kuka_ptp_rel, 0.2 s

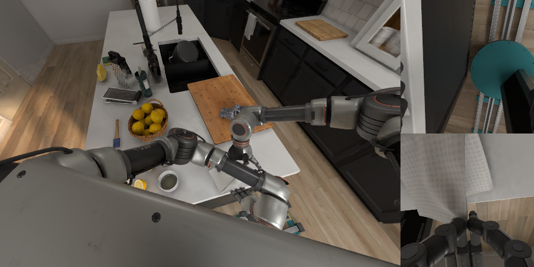R joints 85 16 -120 93 -80 73 -45, 380 -83 103, -32 -17 -93, 46 -89 0, 0, tips 0 -10 146, 23 91 138, 0 7 148, -23 91 138. L joints 49 -13 -100 88 -136 96 -44, 249 -140 24, 15 9 -98, -84 -52 -17, 126, tips 0 76 145, 23 -74 147, 0 -74 147, -23 -74 147. Torso joints 919. Base. Head 15 56. Camera 119 18 723, 54 14 -83, 26 -97 0

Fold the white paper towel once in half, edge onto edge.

L: PTP_REL {A1 1.53, A2 0.64, A3 0.76, A4 -2.50, A5 1.00, A6 -2.10, A7 -3.70}
